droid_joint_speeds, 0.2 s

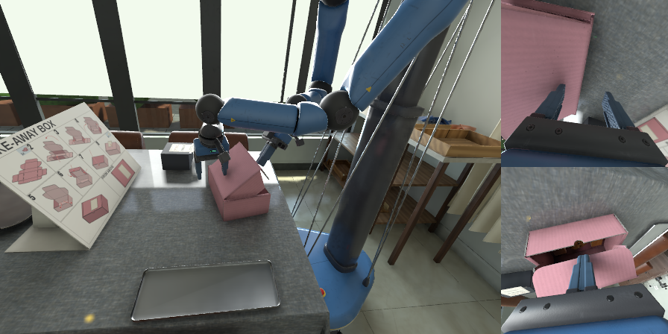R joints -45 -20 115 -16 -61 41, 369 -8 129, 57 21 -80, -16 98 14, 0. L joints -18 23 71 14 -90 -68, 540 7 114, -3 -25 -97, 100 6 -5, 70. Torso joints 759. Base. Camera 626 643 489, -28 -83 -48, -96 28 7

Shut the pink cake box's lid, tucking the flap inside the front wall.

[0.12, 0.10, -0.21, 0.06, 0.14, -0.10, 1.00, 0.00, 0.00, -0.02, 0.00, 0.03, 0.00, 0.25, 0.000, 0.000, 0.000, 0.00]
